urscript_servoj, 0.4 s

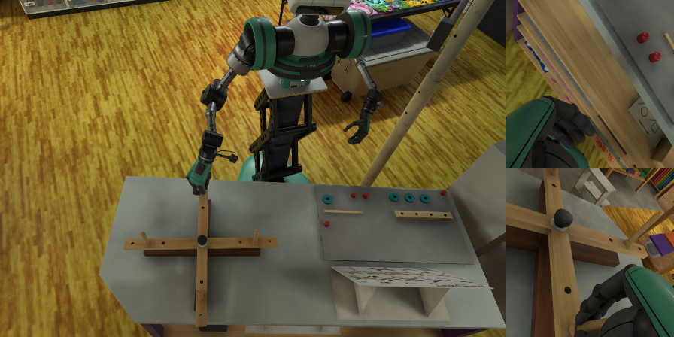R joints -7 32 24 108 15 -81 34, 396 -513 983, -3 3 -100, 70 -71 -4, 5, tips 15 34 124, 23 51 124, 7 56 125, -10 43 56, -22 42 51. L joints -53 25 21 132 65 -56 61, 239 217 946, 12 -90 -41, -59 -40 70, 52, tips 15 -13 124, 21 -80 125, 4 -81 125, -12 -80 121, -27 -83 110. Torso joints 411. Base. Camera 1087 -604 2077, -55 23 -80, 28 96 8
servoj([-0.1187, 0.5503, 0.4102, 1.8810, 0.2583, -1.4185, 0.5881]) # right
rq_move(241) # right
set_thumb([0.015, 0.034, 0.124]) # right
set_index([0.023, 0.051, 0.124]) # right
set_middle([0.007, 0.056, 0.125]) # right
set_ring([-0.010, 0.043, 0.056]) # right
set_little([-0.022, 0.042, 0.051]) # right
servoj([-0.9252, 0.4331, 0.3594, 2.3060, 1.1404, -0.9711, 1.0718]) # left
rq_move(116) # left
set_thumb([0.015, -0.013, 0.124]) # left
set_index([0.021, -0.080, 0.125]) # left
set_middle([0.004, -0.081, 0.125]) # left
set_ring([-0.012, -0.080, 0.121]) # left
set_little([-0.027, -0.083, 0.110]) # left
set_torso([0.411])
set_base([0.000, 0.000, 0.0000])

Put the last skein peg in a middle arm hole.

servoj([-0.0448, 0.5802, 0.4594, 1.8365, 0.3859, -1.5224, 0.5411]) # right
rq_move(255) # right
set_thumb([0.014, 0.051, 0.119]) # right
set_index([0.022, 0.045, 0.122]) # right
set_middle([0.006, 0.045, 0.119]) # right
set_ring([-0.010, 0.043, 0.055]) # right
set_little([-0.021, 0.042, 0.051]) # right
servoj([-0.9232, 0.4334, 0.3573, 2.3058, 1.1370, -0.9711, 1.0741]) # left
set_middle([0.004, -0.082, 0.125]) # left
set_ring([-0.012, -0.080, 0.122]) # left
set_little([-0.027, -0.082, 0.109]) # left
set_base([0.000, 0.000, 0.0003])
